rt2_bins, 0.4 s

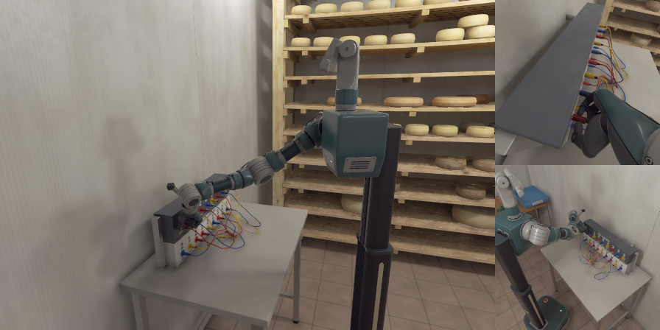R 684 -76 155, 48 2 -88, -40 -89 -24, 3, tips 15 36 105, 18 63 108, 6 45 63, -10 43 56, -22 42 51. Base. Camera 410 1027 733, -1 -96 -27, -100 1 -2

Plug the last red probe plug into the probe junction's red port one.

0 125 128 131 128 128 128 222 129 122 129 128 130 128 128 127 133 128 127 131 128 127 131 128 128 128
